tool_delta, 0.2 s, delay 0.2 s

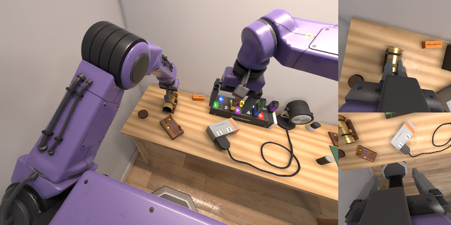R 194 326 277, 0 100 0, 95 0 -31, 94. L 11 526 549, 12 91 39, 96 0 -28, 14. Camera 651, 0 80 60, 100 0 0

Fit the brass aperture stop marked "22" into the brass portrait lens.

R500500500 L486500531499500500486
